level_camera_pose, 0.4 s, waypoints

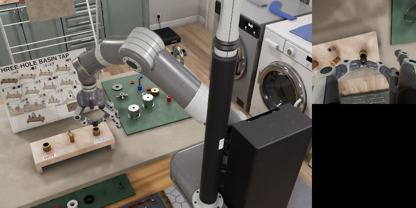R -269 930 1084, 0 100 0, 99 0 17, 13, tips 0 -21 158, 30 95 176, 0 16 161, -30 95 176. Base. Camera 1054, -1 61 79, 100 2 0
R433732521500600500599500517013t500500500i500500500m500500500r500500500 B500500500

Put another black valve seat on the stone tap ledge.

R433733521500600500598500518000t500511494m500483491
